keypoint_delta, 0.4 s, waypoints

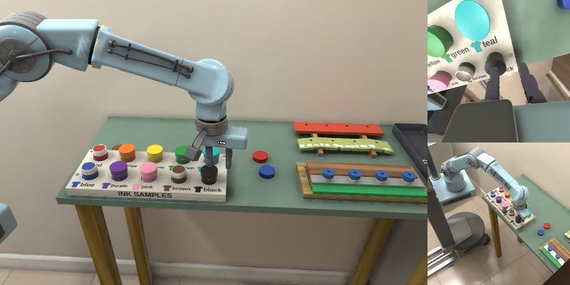R -3 460 601, 1 100 1, 98 -1 -18, 31. Base. Camera 535, 0 56 83, 100 0 0

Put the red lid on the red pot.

R528502540534499553540490496 B500500500
